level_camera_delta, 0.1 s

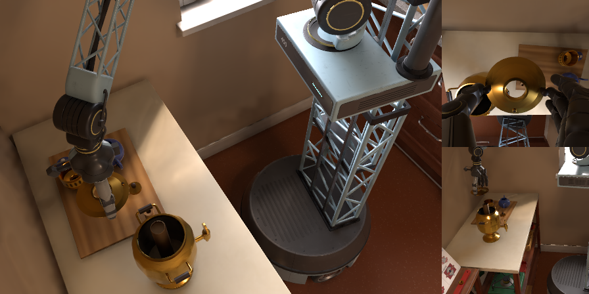R -343 945 566, -10 99 -3, -46 -2 89, 126, tips 0 -75 177, 30 79 178, 0 74 179, -30 79 178. Camera 2077, -3 81 59, 100 4 0

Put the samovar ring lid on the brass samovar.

R545495470500500499485t500520502i500500500m500474502r500500500
